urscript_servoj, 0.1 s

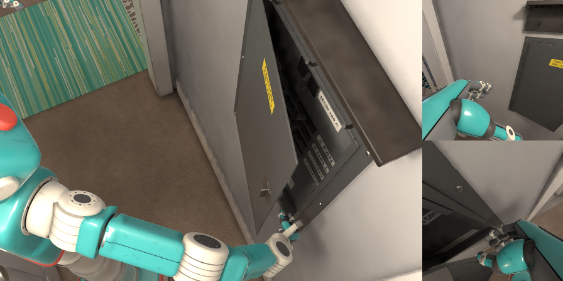R joints 42 89 -104 58 -153 -26 11, 234 -500 1243, 80 40 -44, -1 -72 -69, 15, tips 10 18 82, 14 43 83, 3 44 82, -8 43 80, -18 45 72. L joints 77 56 -24 113 102 -82 73, 294 103 1603, -12 -80 -59, -99 12 3, 63, tips 10 8 81, 14 -69 82, 3 -70 83, -8 -70 80, -19 -69 68. Torso joints 763. Camera -50 -417 2363, 33 12 -94, 36 -93 1
servoj([0.7303, 1.5485, -1.8137, 1.0167, -2.6641, -0.4600, 0.1956]) # right
rq_move(194) # right
set_thumb([0.010, 0.018, 0.082]) # right
set_index([0.014, 0.043, 0.083]) # right
set_middle([0.003, 0.044, 0.082]) # right
set_ring([-0.008, 0.043, 0.080]) # right
set_little([-0.018, 0.045, 0.072]) # right
servoj([1.3430, 0.9762, -0.4257, 1.9781, 1.7876, -1.4326, 1.2693]) # left
rq_move(0) # left
set_thumb([0.010, 0.008, 0.081]) # left
set_index([0.014, -0.069, 0.082]) # left
set_middle([0.003, -0.070, 0.083]) # left
set_ring([-0.008, -0.070, 0.080]) # left
set_little([-0.019, -0.069, 0.068]) # left
set_torso([0.763])

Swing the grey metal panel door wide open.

servoj([0.6592, 1.3999, -1.8168, 0.7629, -2.5644, -0.7194, 0.1080]) # right
set_index([0.014, 0.044, 0.083]) # right
servoj([1.3436, 0.9762, -0.4255, 1.9800, 1.7879, -1.4327, 1.2711]) # left
